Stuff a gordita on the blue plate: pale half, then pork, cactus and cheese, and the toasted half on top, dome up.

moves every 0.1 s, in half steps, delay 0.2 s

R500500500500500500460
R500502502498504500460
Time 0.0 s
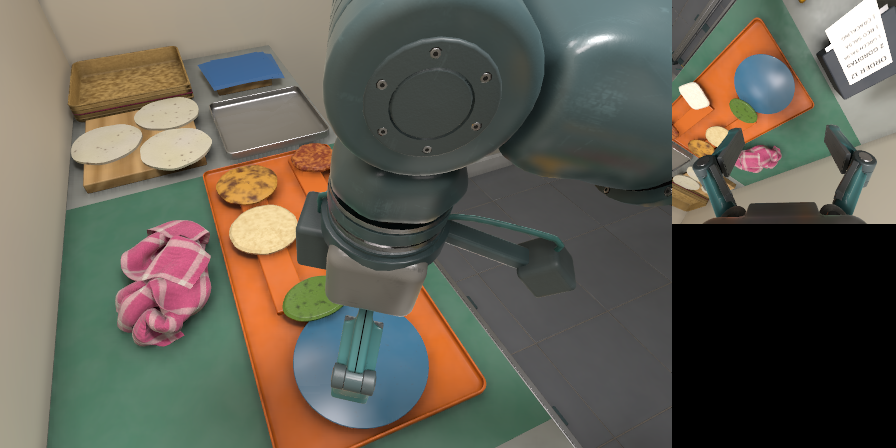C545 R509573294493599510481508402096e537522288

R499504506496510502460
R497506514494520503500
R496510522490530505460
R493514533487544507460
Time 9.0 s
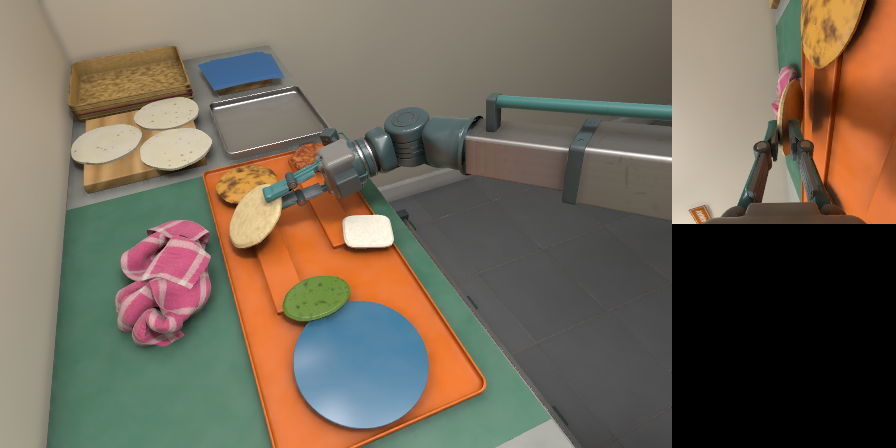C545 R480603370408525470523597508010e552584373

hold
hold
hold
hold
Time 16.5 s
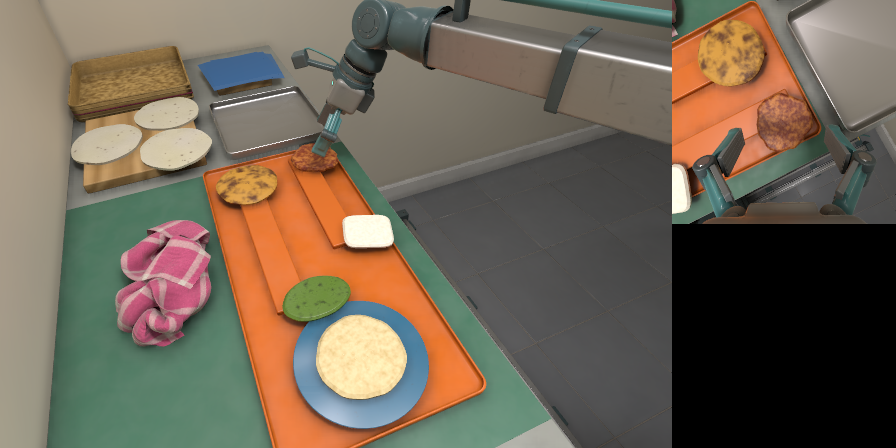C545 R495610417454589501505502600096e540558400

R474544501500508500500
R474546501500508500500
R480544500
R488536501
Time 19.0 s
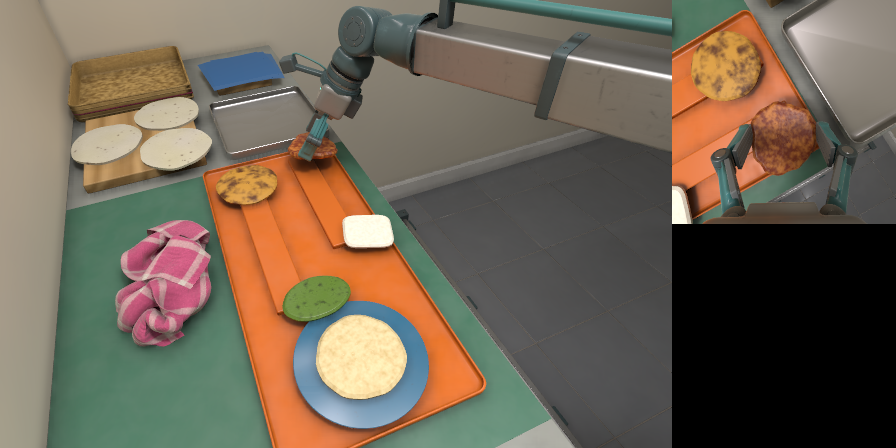C545 R490611417454589503511502599078e535560399

hold
R504498479
R508498455
R514498418
R519496392
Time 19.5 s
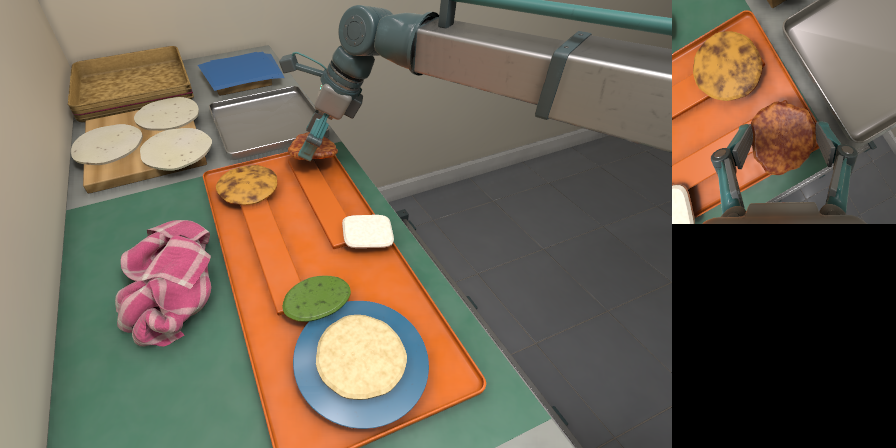C545 R491611413454589503511502599078e536559396

R523496371502498498500
R526496361
R526496355
R526496355
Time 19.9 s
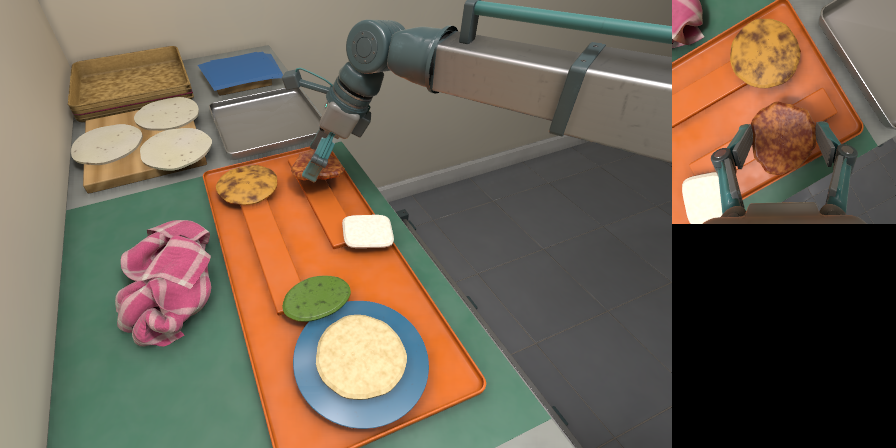C545 R494611392455589503510501599078e540559378

R528496355500500498500
R528498355
R528498355500500498500
R526496355
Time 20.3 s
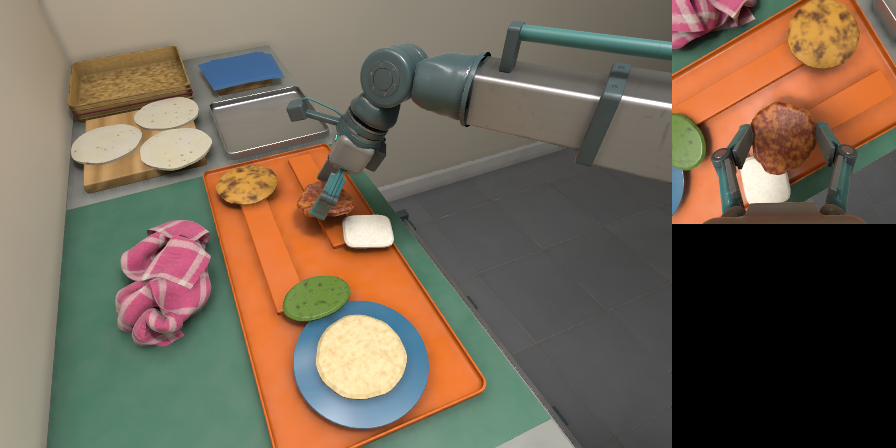C545 R498610371455589504510501599078e545558356

R526496355500500498500
R525496353
R526496355500500498500
R526496355
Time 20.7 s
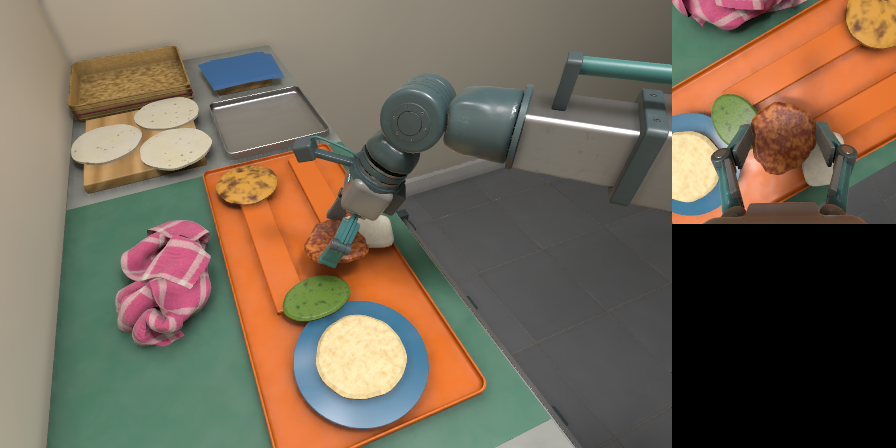C545 R503610347456590504511500599078e550557335

R526496359500500498500
R525500365
R519516392
R514534422
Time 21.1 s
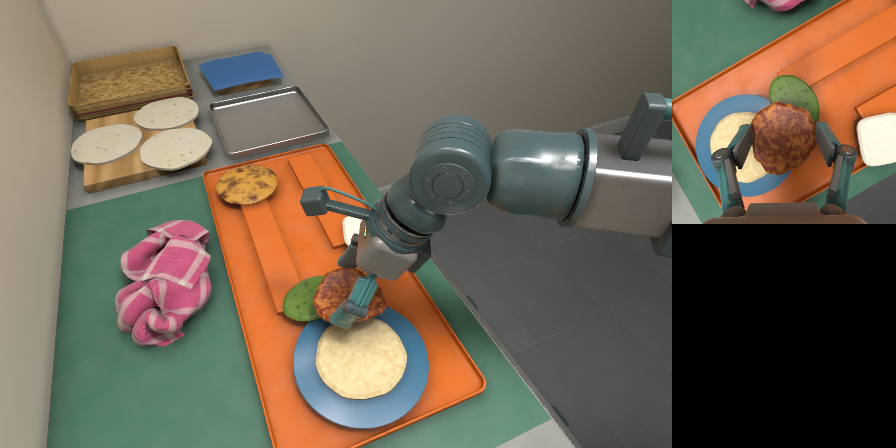C545 R507609323457590505511500599078e555557314

R508542457500498500500
R504538479
R501524492
R502514498500500498518
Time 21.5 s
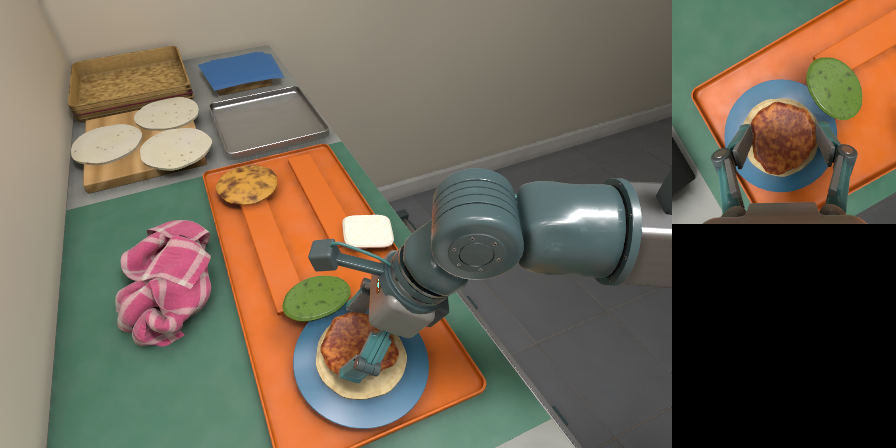C545 R509615313457590505510500599078e557561306

hold
hold
R500500500500500500500
hold
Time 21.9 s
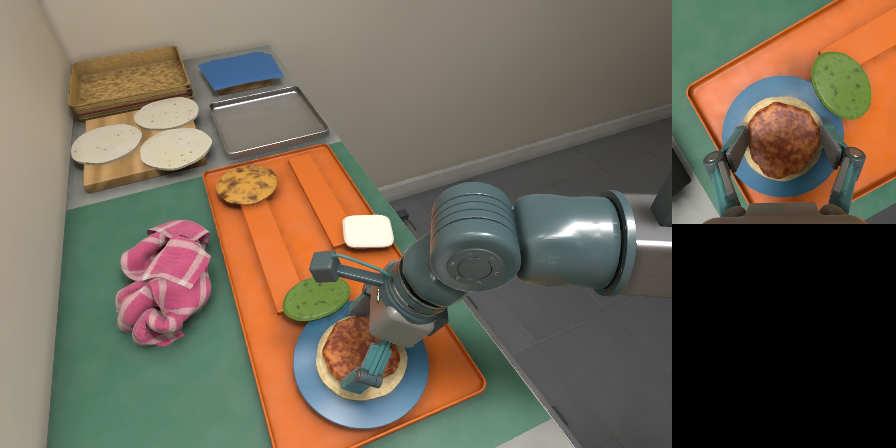C545 R509617313458591505510500599096e557562306

hold
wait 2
R498480500
R495460507500502500500
R479452532500508500500
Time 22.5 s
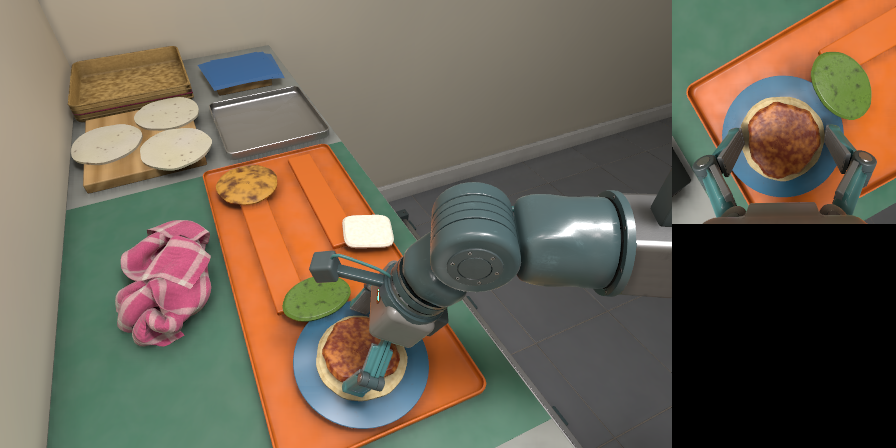C545 R509616313458590505510500599096e557562306

R460458564498514500460
R445468590498520498460
R438474601500524498460
R447480590500522498460
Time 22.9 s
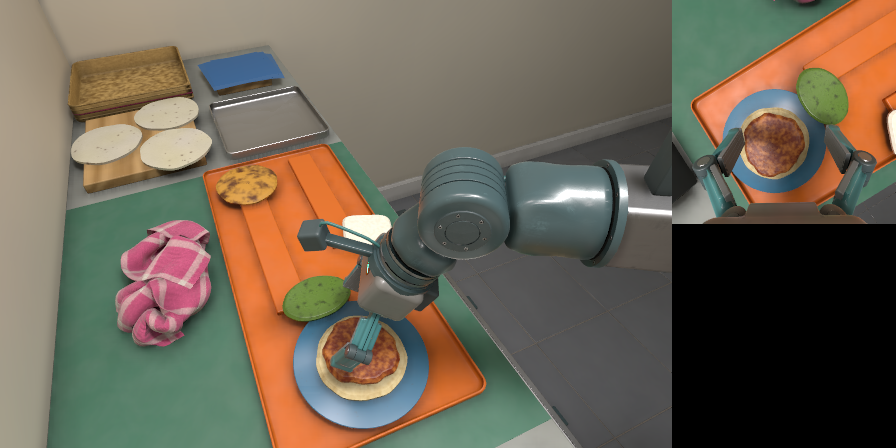C545 R504609321458591507517500599090e552556312

R459486568500516500460
R476492543500510500460
R488496521502506500464
R497498508502502500500
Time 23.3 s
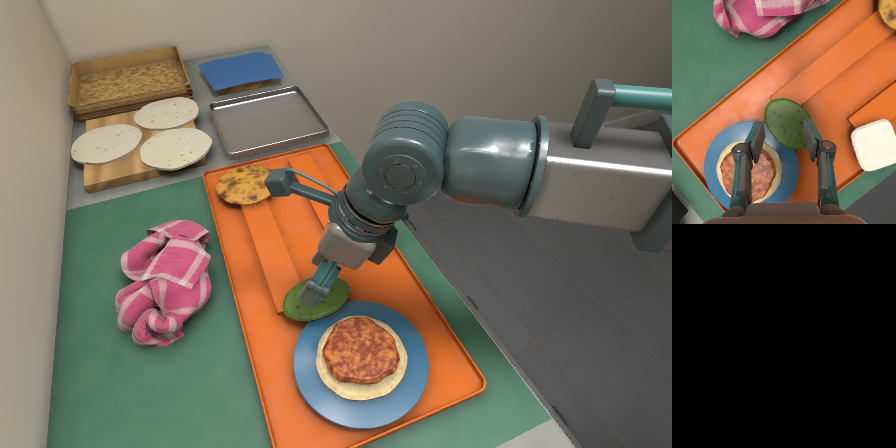C545 R496606333460591510527501596035e543554321

hold
hold
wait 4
R492516501
R482532504
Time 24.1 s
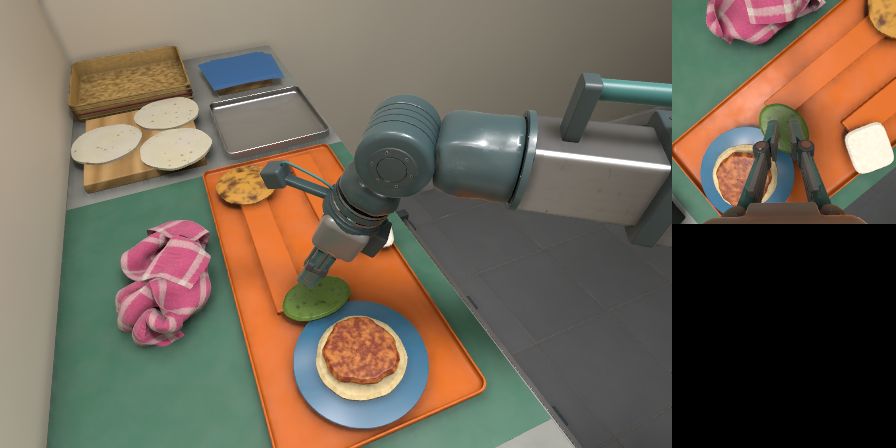C545 R496606335460591512527500596014e542554321

R476546504
R474550505
R482542504
R488534503
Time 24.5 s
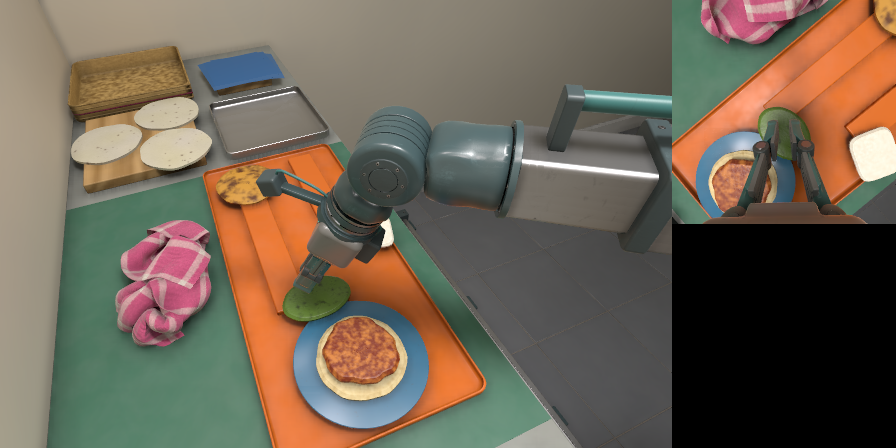C545 R492612335460591512527500596014e539559322

R484520506
R475510509
R467504509
R461504512
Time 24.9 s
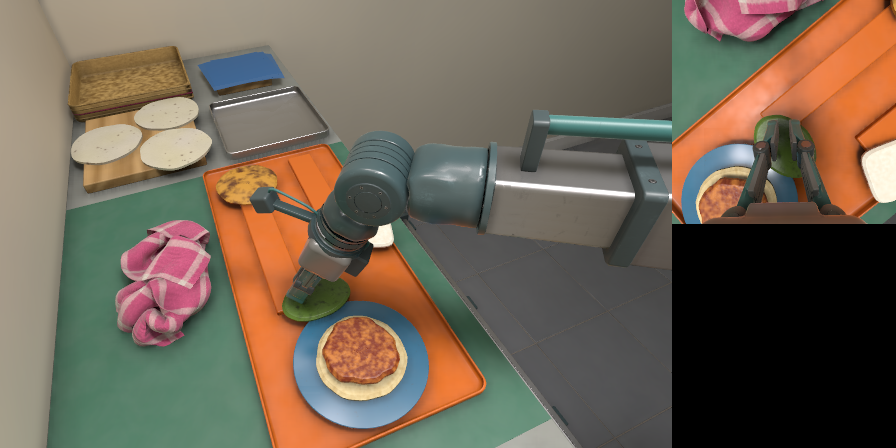C545 R490616336460591512527500596014e536562322

R461504512
R463504512
R473504509
hold
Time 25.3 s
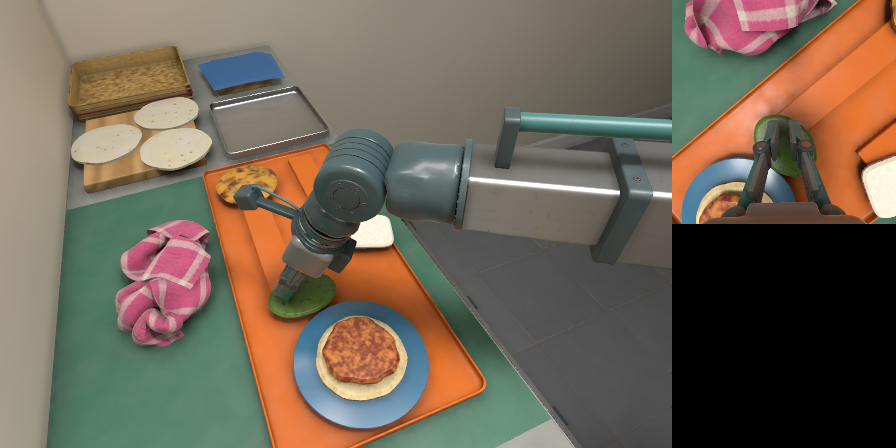C545 R485616337460591511527500596014e530562324

hold
hold
R498504500
hold
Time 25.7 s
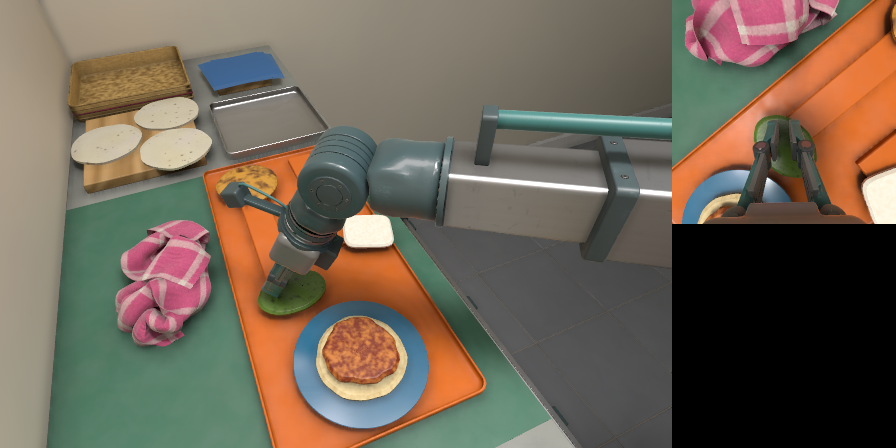C545 R482616338460591511527500596014e529562325

R498494500
R498478500500498500500
R500468502500490500540
R508470501500478500540
R514480501500464500540
R520488500500450502540
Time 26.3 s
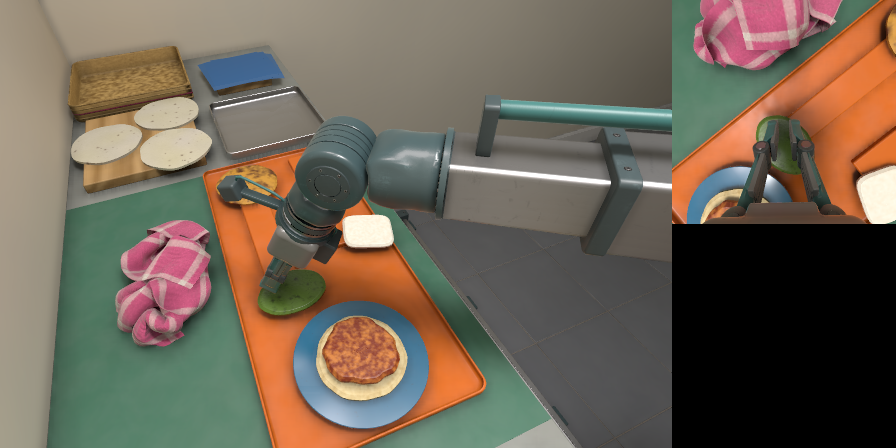C545 R482612338459591510523500597019e529559326

R524490500500440502540
R526492499498434502540
R524492500498436502530
R522494500500442502500
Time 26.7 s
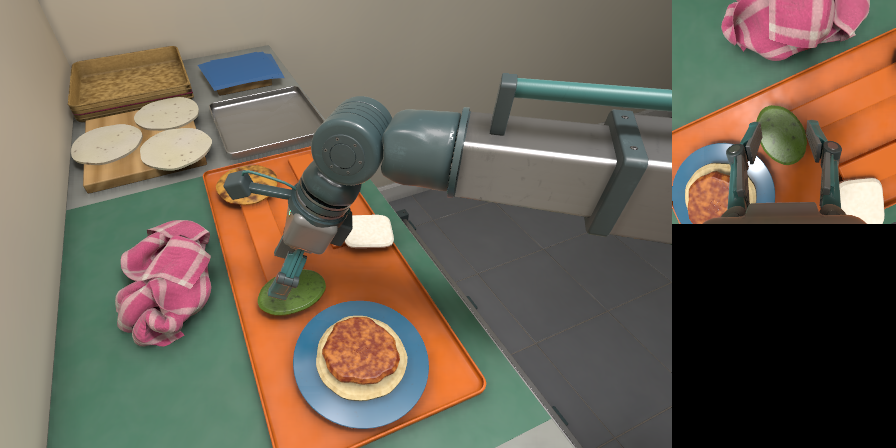C545 R486610338458591497492500600072e533557332

R518494500500454500500
R514496499500466500500
R508498501500478500500
hold
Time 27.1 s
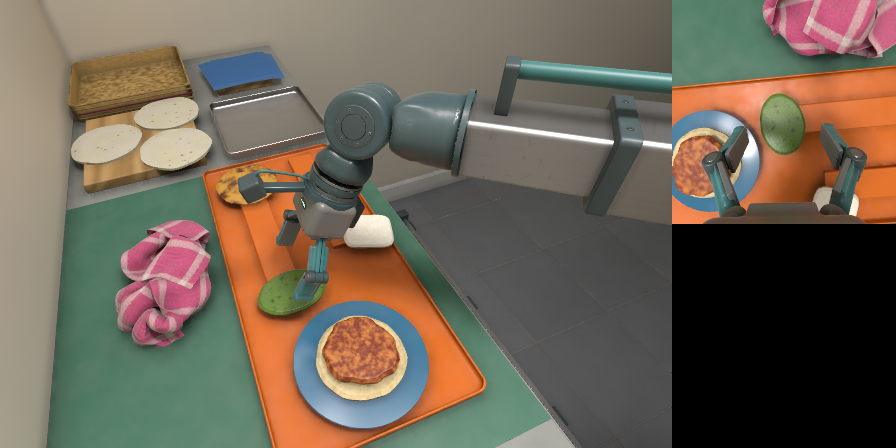C545 R489609338460590484463500593088e535557338

R502500500
hold
hold
R500500500
hold
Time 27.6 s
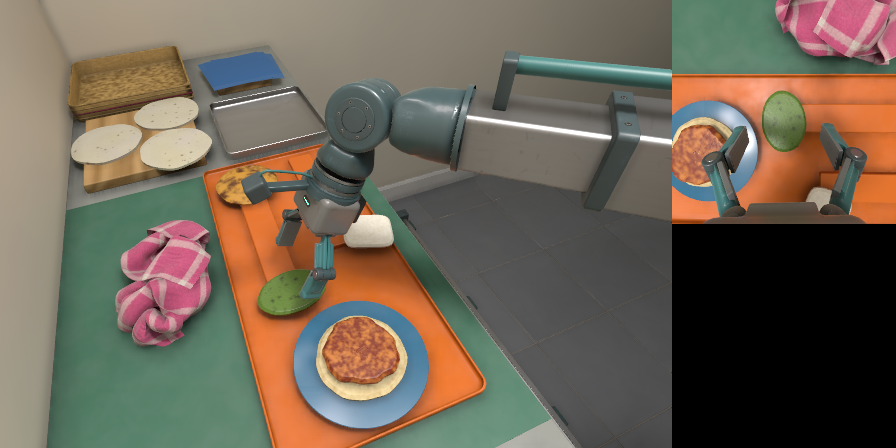C545 R490609338461590483460500591088e535557339

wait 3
R492514497500496500500
R483530492500494500500
R479542490500492500500
R479544490500492500500
R485540491
R489534495
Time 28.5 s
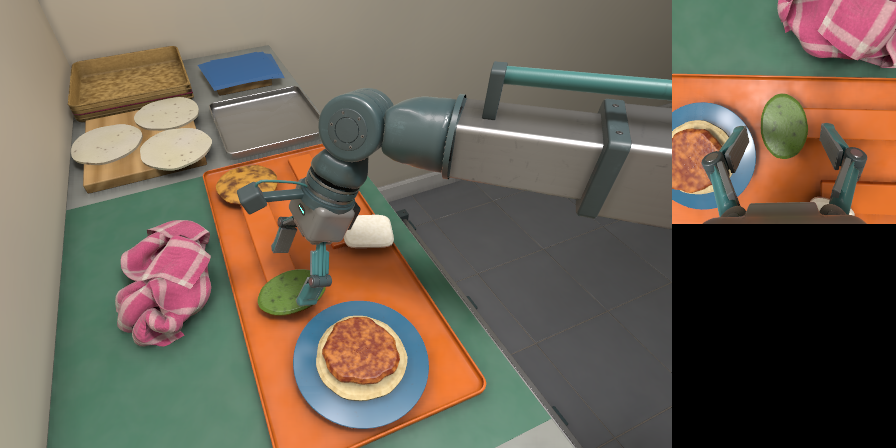C545 R487614337461590481457500590088e532561338

R494522497
hold
R500504500
hold
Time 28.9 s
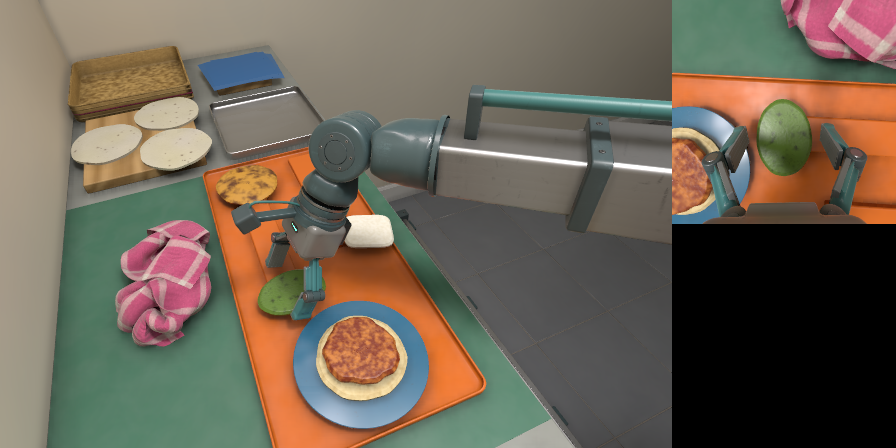C545 R485619336462590481455500589088e530565338

R500500500500500500473
R500500500
hold
hold
hold
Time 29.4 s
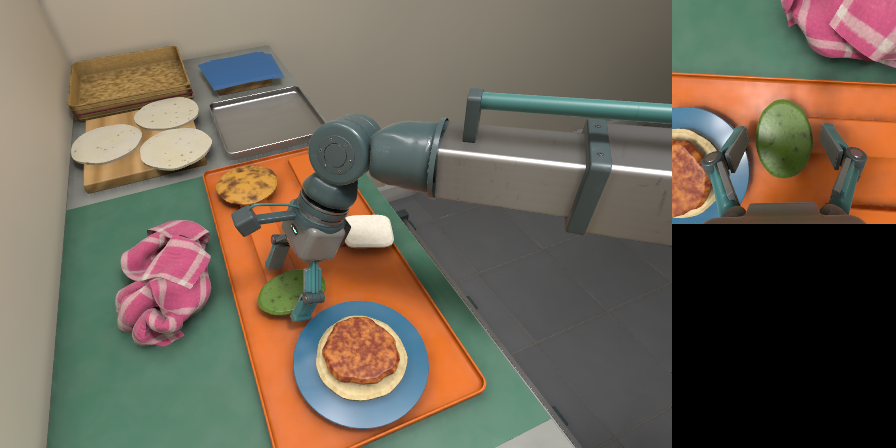C545 R485619336462590481455500589083e530565338

hold
hold
hold
hold
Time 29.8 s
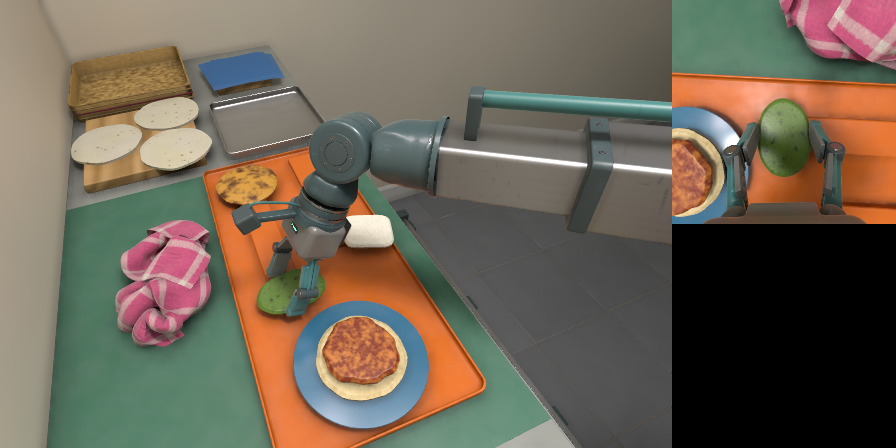C545 R485618337461590481455499589063e530565338

R500500498
R500490498
R500474498
R500460500
R500452500
R500460500
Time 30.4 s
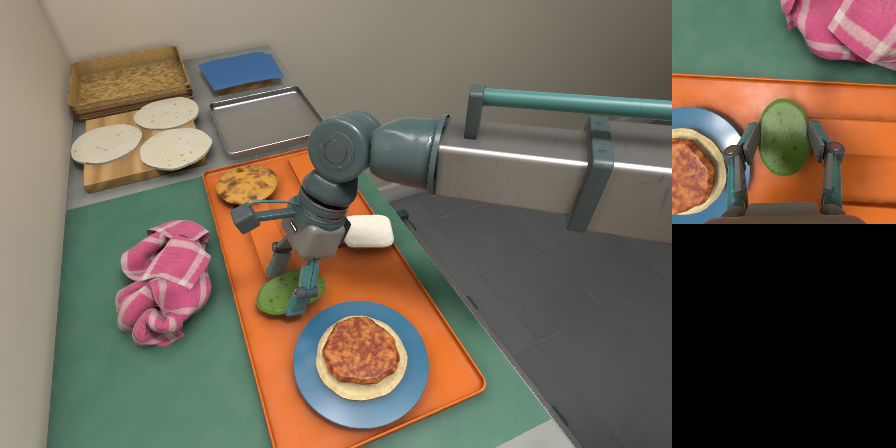C545 R485615336462590481455500589061e530562338

R500474500
hold
R500496500
hold
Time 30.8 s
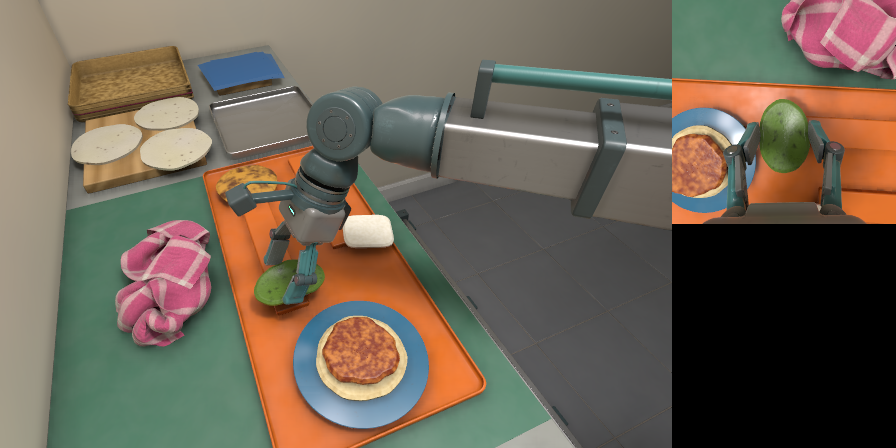C545 R485610336462590481455500589061e530558338

hold
R511492489500504500500
R524484476500510500500
R544474455500520500500
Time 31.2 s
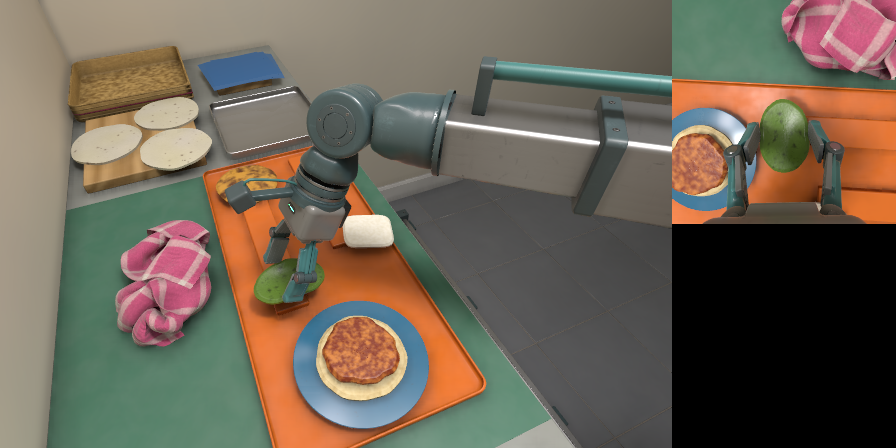C545 R486610336462590481456500590061e531557338

R558470438500530500500
R573474424500536500500
R582480415500540500500
R582492415500538500500
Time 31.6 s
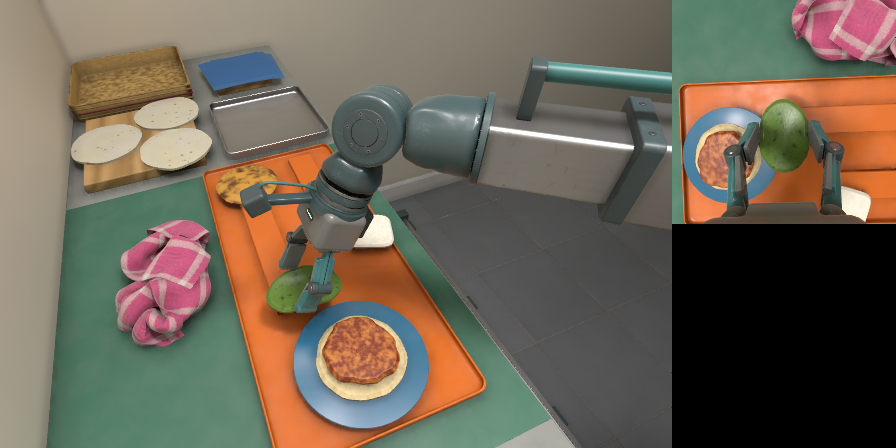C545 R494606327459590487469500595061e541554327

R575506424500536500500
R555526444500524500500
R537540464498514500500
R518542480
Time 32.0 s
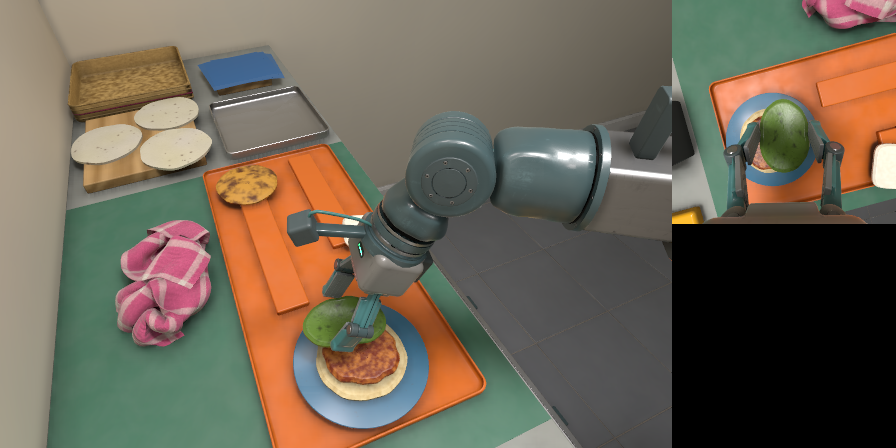C545 R507607314457590496489500599061e555554312

R507536491
R502522498
R502512500500500500523
R500506500
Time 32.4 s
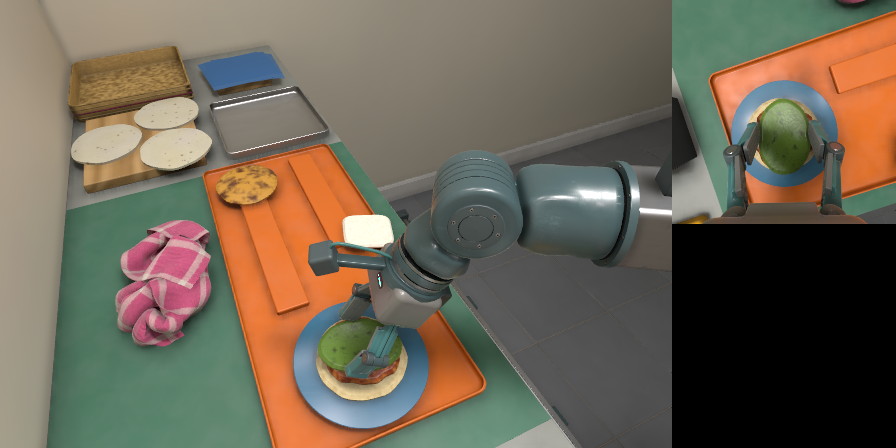C545 R509612312457590496491500600062e557559309

hold
hold
R500500500
hold
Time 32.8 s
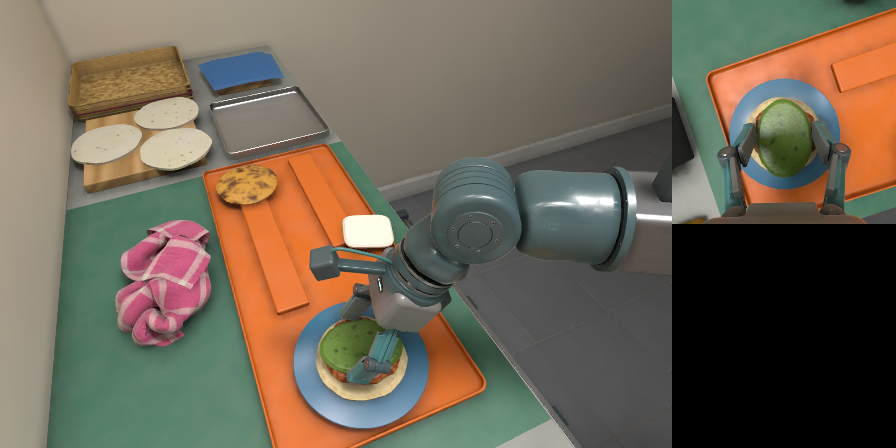C545 R509613312457590496491500600080e558559309

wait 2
R500482502
R501466508500500500505
R506462536500502498500
R511472569
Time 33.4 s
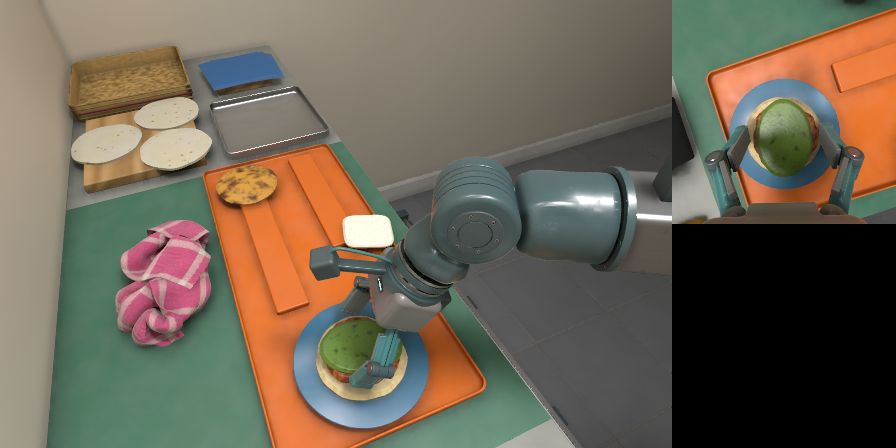C545 R509611312457590496491500600085e558557309

R516486601
R522496618500502498500
R523504626
R523506630500504498500
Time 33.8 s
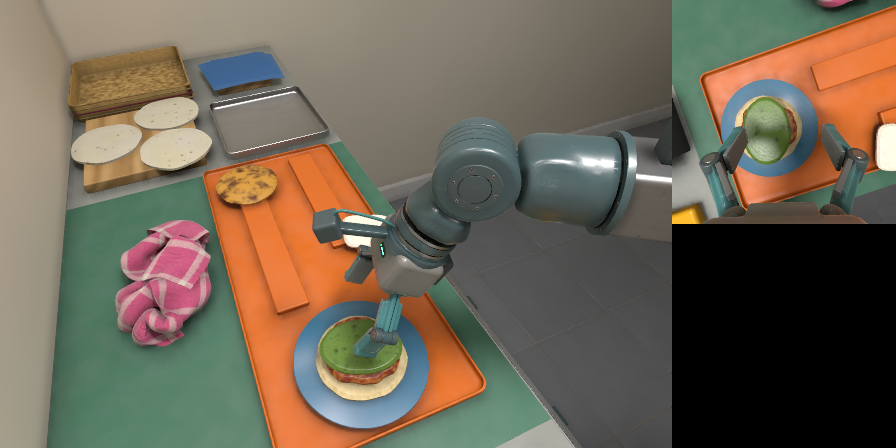C545 R511607324458591496492501600090e559554321

R525508632
R525508630500504498500
R525508626500504500500
R522506616500504500500
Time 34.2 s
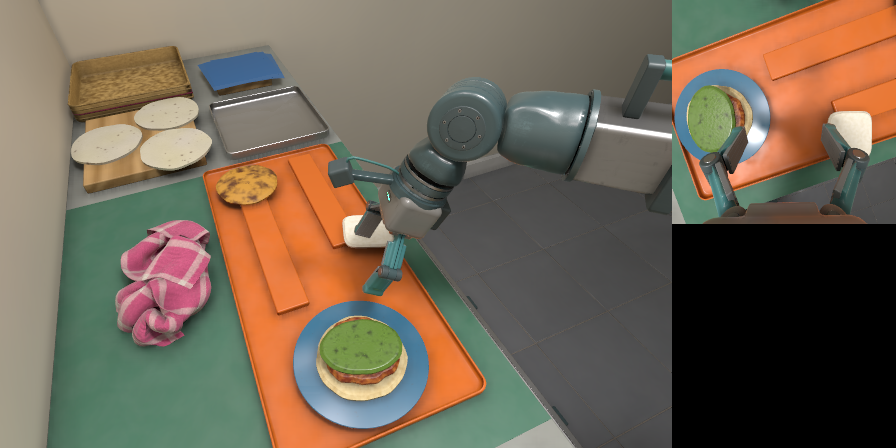C545 R514608345459591496493501600090e561555339

R518504595
R513504569502502498500
R506502542
hold
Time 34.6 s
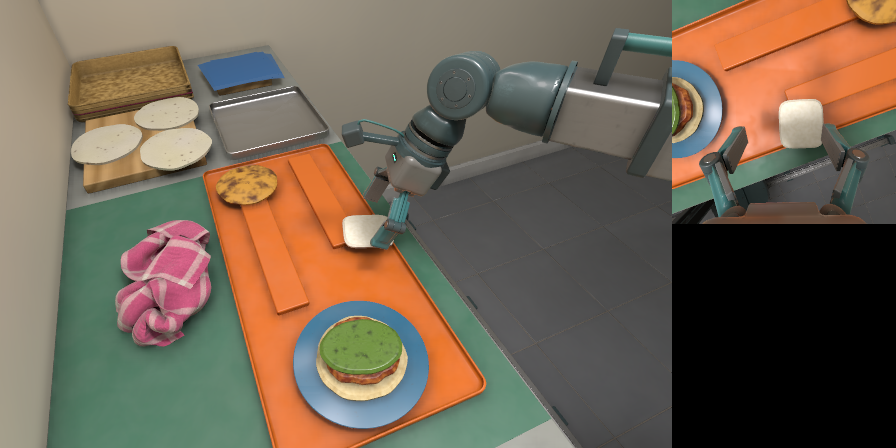C545 R518609363458591496495502600090e563556353

hold
hold
hold
hold
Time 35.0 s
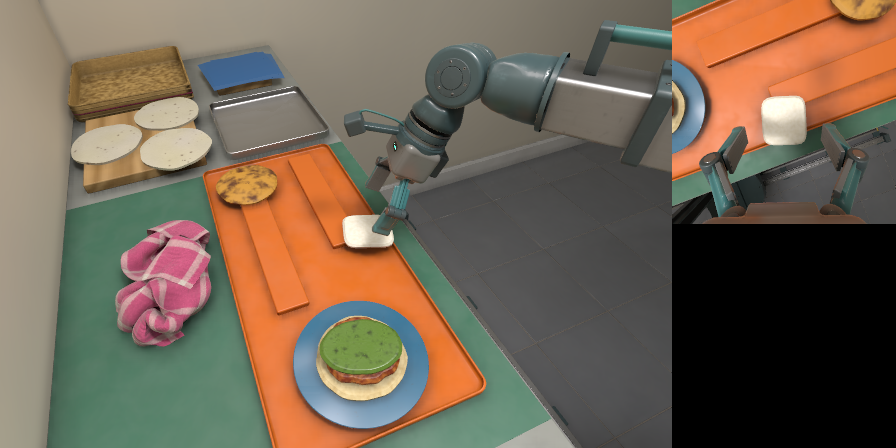C545 R518609367459591497495501600090e562556355

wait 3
R492516499
R484532498
R478544498
R476548498
R482544498
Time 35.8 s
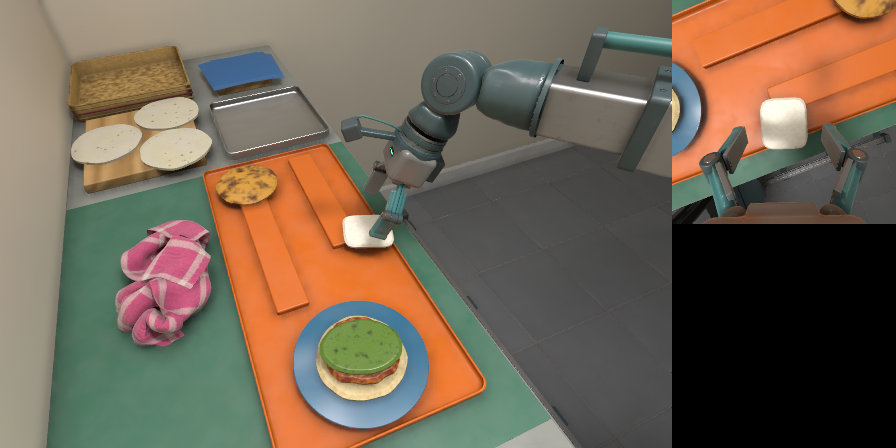C545 R516614367459591497495501600090e560559355

R488536497
R494522499
hold
hold
